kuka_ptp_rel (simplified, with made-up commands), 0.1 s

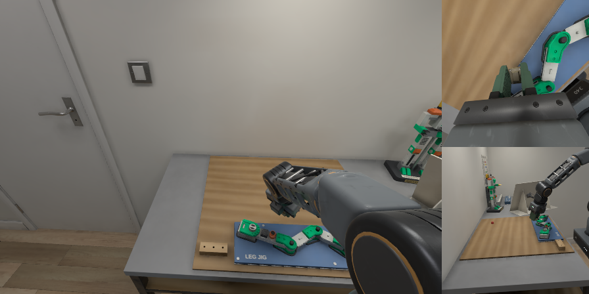R joints -8 3 124 -29 42 -106, 453 -7 103, 28 -29 -91, -71 -70 0, 21. Torso joints 356. Base. Camera 28 173 622, 82 6 -57, 7 -100 0

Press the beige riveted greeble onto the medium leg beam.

PTP_REL {A1 0.98, A2 -2.47, A3 3.19, A4 -1.41, A5 -0.16, A6 2.93}
GRIP(0.4)
